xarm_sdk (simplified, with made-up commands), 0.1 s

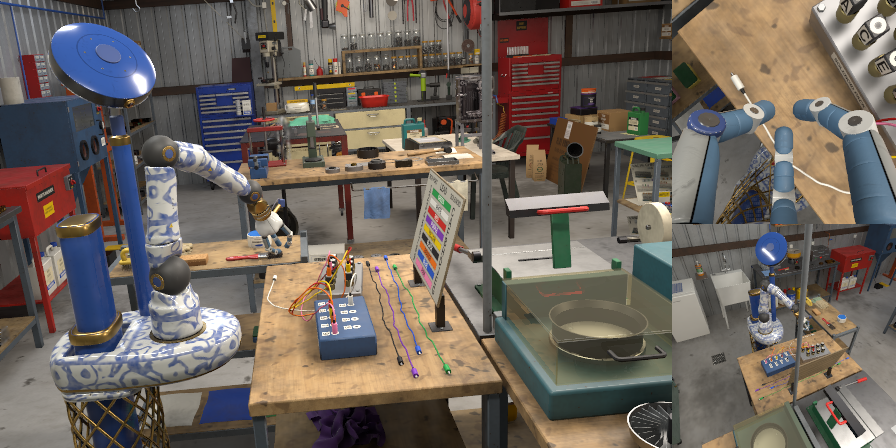R 355 327 1058, 28 43 -86, 42 -86 -30, 20, tips 0 -18 146, 16 9 147, -15 9 146. Base. Camera 471 -1662 1685, 3 96 -27, 100 -6 -7
arm.set_servo_cartesian([355.1, 326.9, 1058.1, -160.8, -25.1, 17.7])
arm.set_gripper_position(117)
arm.move_thumb(0.0, -17.7, 146.2)
arm.move_index(15.7, 8.8, 146.7)
arm.move_middle(-15.4, 8.7, 146.4)
base.move(0.0, 0.0, 0.0)

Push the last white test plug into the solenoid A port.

arm.set_servo_cartesian([336.2, 343.5, 1032.1, -146.3, -16.9, 5.6])
arm.set_gripper_position(115)
arm.move_thumb(0.0, -17.6, 146.1)
arm.move_index(15.9, 9.3, 146.7)
arm.move_middle(-15.2, 8.6, 146.3)
